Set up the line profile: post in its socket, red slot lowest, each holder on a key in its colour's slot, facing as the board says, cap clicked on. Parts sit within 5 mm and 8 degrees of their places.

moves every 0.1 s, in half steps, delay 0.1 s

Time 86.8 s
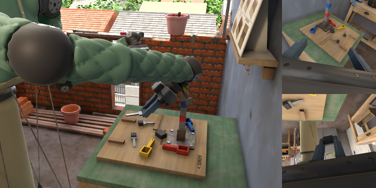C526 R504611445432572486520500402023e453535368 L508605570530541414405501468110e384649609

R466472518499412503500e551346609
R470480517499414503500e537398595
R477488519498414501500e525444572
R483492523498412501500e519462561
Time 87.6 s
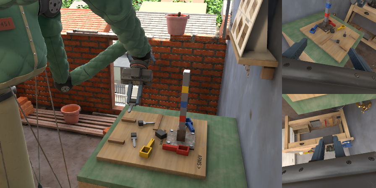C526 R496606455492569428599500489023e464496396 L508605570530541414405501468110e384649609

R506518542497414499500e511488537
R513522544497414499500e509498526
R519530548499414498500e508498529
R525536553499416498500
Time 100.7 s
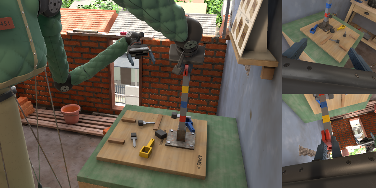C526 R545579469517574565403500525014e444478369 L508605570530541414405501468110e384648609

hold
R496500499
R496504499
R496510499
R495516498
R495532498
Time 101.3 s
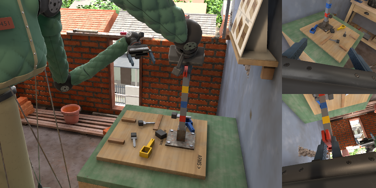C526 R545581469517574565403500525014e444479369 L508605570530541414405501468110e384648609

R497550499
R497570499
R497580499
R496586499
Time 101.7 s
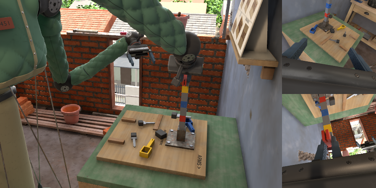C526 R545591469517574565403500525014e447485368 L508605570530541414405501468110e384648609

R496586499
R496584499
R496584499
R496584499
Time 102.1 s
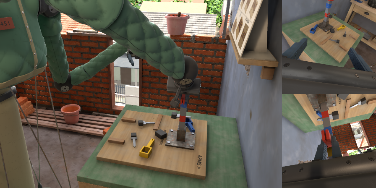C526 R545609469516574565403500525014e451498369 L508605570530541414405501468110e384648609

R497580499498500501500
R497568499
R497552499
R496530499
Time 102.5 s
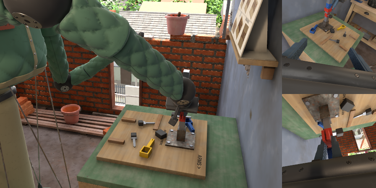C526 R545626469516574565403500525014e454510370 L508605570530541414405501468110e384648609

R496512499
hold
hold
hold
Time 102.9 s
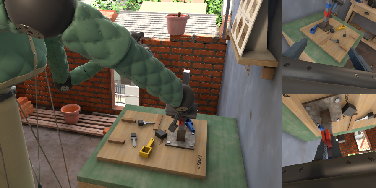C526 R545630469517574565403500525014e454514370 L508605570530541414405501468110e384648609

R497498499500500500500
hold
hold
hold
R496496499500500500518
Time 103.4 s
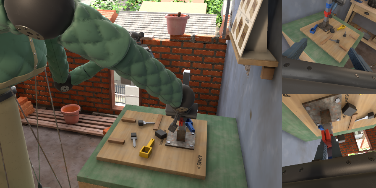C526 R545630469517574565403500525014e454514370 L508605570530541414405501468110e384648609

hold
hold
hold
hold
R495494493
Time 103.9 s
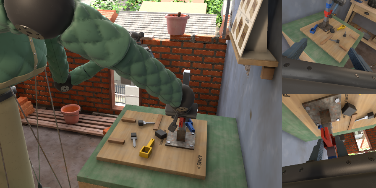C526 R545630469517574565403500525032e454514370 L508605570530541414405501468110e384648609

R493490486
R484478474498504501500
R476464468498510501503
R465456491498526501500
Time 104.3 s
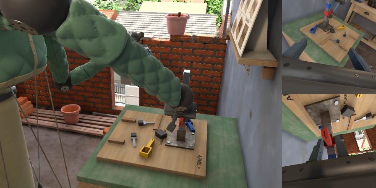C526 R543628465518574564404500527032e453511368 L508605570530541414405501468110e384648609

R449458524498542501507
R439476562498554501500
R436498584498558501503
R435520593499558503500
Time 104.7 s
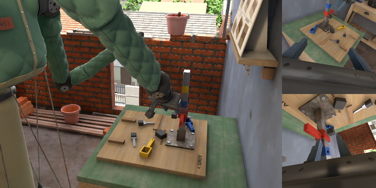C526 R533622472537575555417500556042e452491374 L508605570530541414405501468110e384648609

R435532588499556503503
R431544581498554501500
R431550575498550501500e547542604
R428560574498548501500e544598546
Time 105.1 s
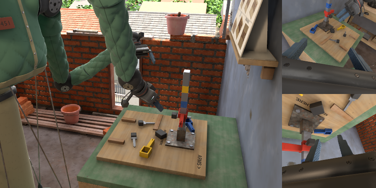C526 R520629490554576536445500583045e462480405 L508605570530541414405501468110e384648609

R428564568499546503500e539640510
R433564557499540503500e530658496
R439560549500534500500e519672481
R455548535500522500500e507652470 Le507500502
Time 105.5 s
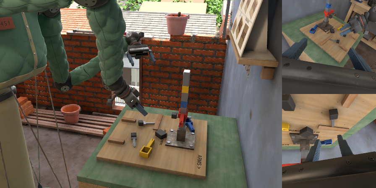C526 R506643504561577517473500596045e470504409 L508605570530541414405501468110e384648609

R473530520500512500500e496612470
R486516509e495568479
hold
hold
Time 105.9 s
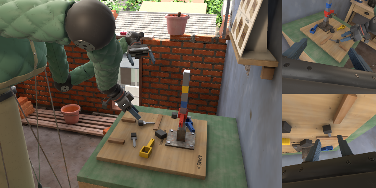C526 R501649508562578512481500598045e470528403 L508605570530541414405501468110e384648609

hold
hold
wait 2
R499496496
hold
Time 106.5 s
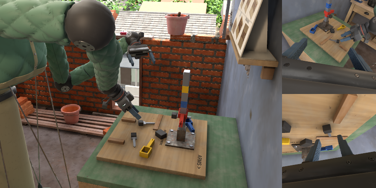C526 R501649508562577513481500598045e470528403 L508605570530541414405501468110e384649609

R497498499
hold
hold
R500504500
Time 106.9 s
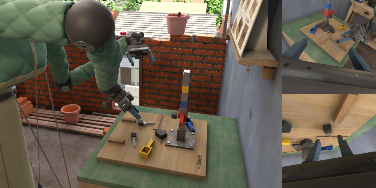C526 R501649508562577513481500598045e470528402 L508605570530541414405501468110e384649609

R504514501
R510530503e497548497
R512538504499502498500e491572486
R509540501e492568494
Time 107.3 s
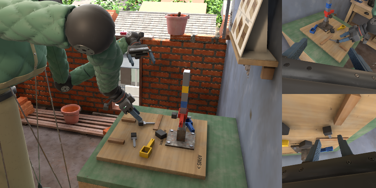C526 R503653508562577512481500598045e470532402 L508605570530541414405501468110e384649609

R508532499
R506520500500500500500
R503508501
R498502501
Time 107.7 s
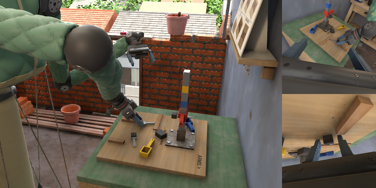C526 R505660509563577512481500598045e468542401 L508605570530541414405501468110e384648609

hold
hold
R497496499500500500460
R497496499500500500460
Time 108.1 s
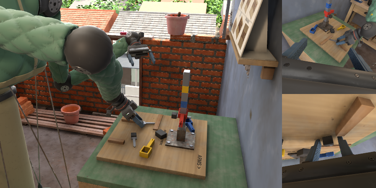C526 R505661509562577512481500598045e468542401 L508605570530541414405501468110e384648609

R497496499500500500460
R497498499500500500474
hold
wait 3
R499482496
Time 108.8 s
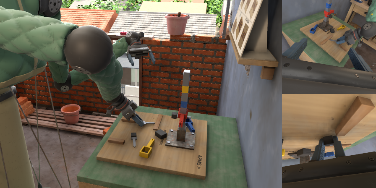C526 R505660509562577512481500598023e468542401 L508605570530541414405501468110e384648609

R502462493e502470495
R512432481501504497500e501448485
R524408466501510496500e496432472
R535396450500520494500e492430465
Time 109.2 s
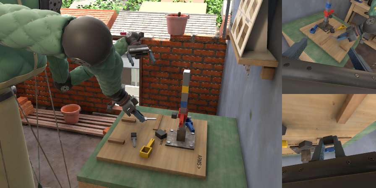C526 R507651506563577511483500599023e468537399 L508605570530541414405501468110e384648609

R545396440501530491500e491440467
R551398433502538487500e489454470
R555402432499542485500e491458480 Le511498500
R550414436497540486500e495466491
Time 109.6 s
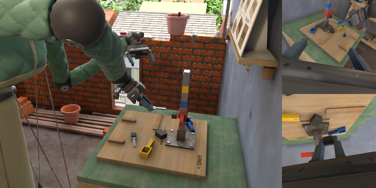C526 R517630494569572497505500600023e466523391 L508605570530541414405501468110e384648609

R544434449499532490500e497476497
R534450465499520492500
R522470478499510496500
R509488488
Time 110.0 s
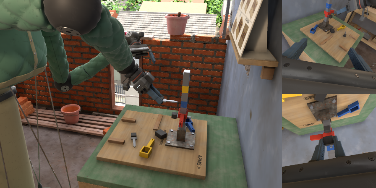C526 R526618484571568482525500597023e464516388 L508605570530541414405501468110e384648609

hold
hold
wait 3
R499496498
R501496497
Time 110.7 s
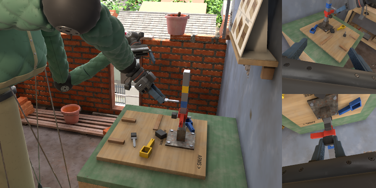C526 R527617484571568481526500597023e464515388 L508605570530541414405501468110e384648609

R505496496
R507498495
R509498495
R509496497
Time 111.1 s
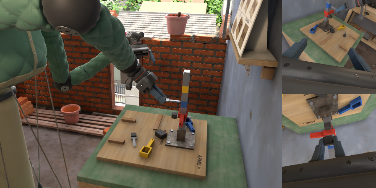C526 R529617483571568481526500597023e464516388 L508605570530541414405501468110e384648609

R508496497
R508496497e504500511
R509498495 Le511500500
R509496495
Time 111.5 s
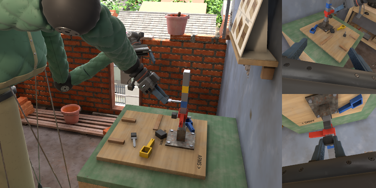C526 R531617483571568481526500597023e464515388 L508605570530541414405501468110e384649609

R509496495
R507498495
R509496495
R509496497
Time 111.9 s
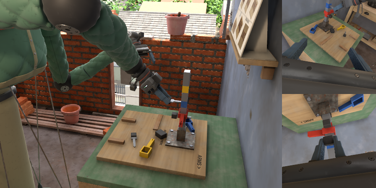C526 R533617482571568481525500597023e464515388 L508605570530541414405501468110e384648609

R509498497
R509496497
R509496495
R507496495
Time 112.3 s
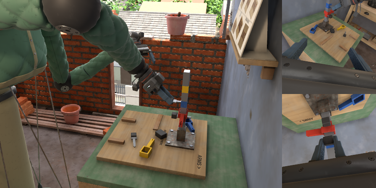C526 R536617481571568481526500597023e464515388 L508605570530541414405501468110e384648609

R508498497
R508498497
R509496497
R509496495
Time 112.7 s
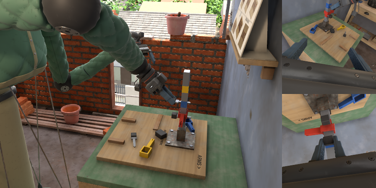C526 R538617481571568481525500597023e464516388 L508605570530541414405501468110e384648609

R509496495
hold
hold
hold
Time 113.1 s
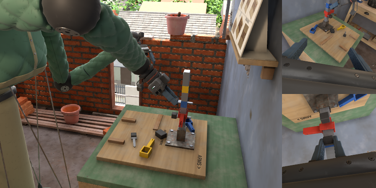C526 R540617480571568481526500597023e464516388 L508605570530541414405501468110e384648609

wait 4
R496498499500500500519
Re504500511
Le511500502
R498496501
hold
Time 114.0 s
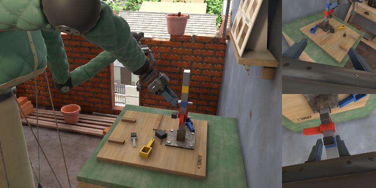C526 R540618480571568481525500597042e464515388 L508606570530541414405501468110e384649609

hold
R495494498 L499498496
R485490501 L506504492
R471486502501492502500 L515512482
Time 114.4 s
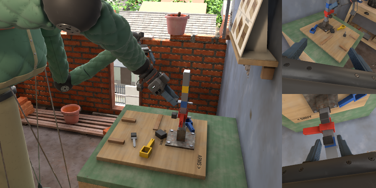C526 R540617480571568481525500597042e464514388 L508605570530541414405501468110e384648609

R455480499501476510500 L529522467
R446478491502460518500e468456445 L542534449504502501490
R447482482501444527500e459440438 L553544435507504502500e559508479
R453490474499432532500e457424445 L563554427510506503477e569506480
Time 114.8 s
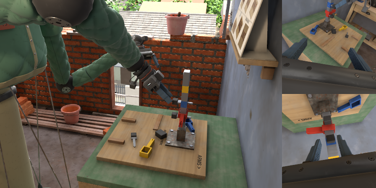C526 R532614480569572492511501599042e460509381 L514610564529542414405501469110e388650607

R458494470497428533500e463406473 L567556424512506504500e576500482
R462498471494432532500 L561552432514506504488e577498490
R471496472491444524500 L551542446514506504500e571496492
R476498474490452520500 L544536455514506504500e565496492
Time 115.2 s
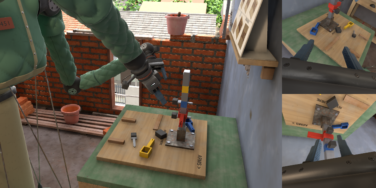C526 R524614475548586519463500593042e452490374 L528622548524549416404501473075e401650603

R476500474490458518500e500438542 L539530459511504502487
R479498469488458515500e495492498 L540530456511506502500
R475502464486458515500e488554443 L543532453511506502500
R475502460486456515500e483592415 L545530452513506502500
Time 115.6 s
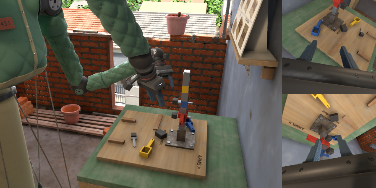C526 R520613469529593524435501576042e450476379 L537630539519557420403501478062e413650602

R469504449484452514500e482592424 L550536449514506504497
R460504434477442514500 L561546443517508505500
R453502425477444512500 L567552443518508502500
R451498428484462508500e475510464 L559548452515508501500e577484467
